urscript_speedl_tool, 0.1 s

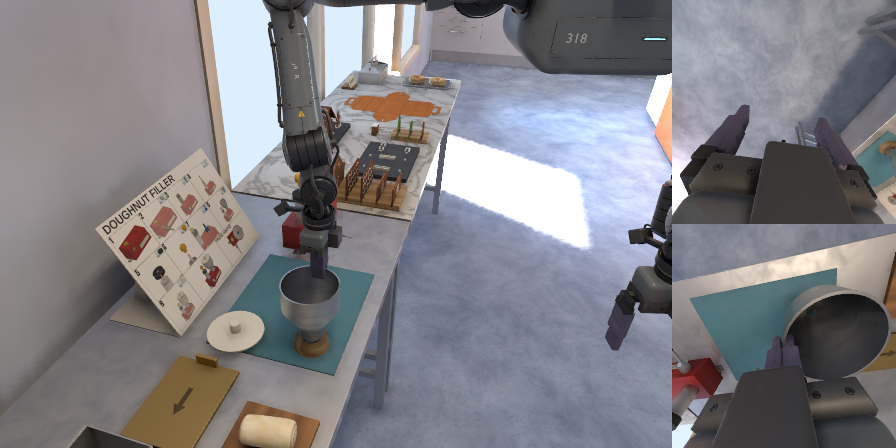R -34 664 846, 0 100 1, -30 1 -95, 5. L 475 557 543, 0 100 0, -100 0 5, 94. Base. Camera 827, 0 54 84, 100 0 0

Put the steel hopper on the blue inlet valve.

speedl(in_tool([0.014, -0.128, -0.129, -0.02, 0.01, 0.26]), a=5) # right
rq_move(255) # right
speedl(in_tool([0.000, 0.000, 0.000, 0.00, 0.00, 0.00]), a=5) # left
rq_move(0) # left
set_base([0.000, 0.000, 0.00])
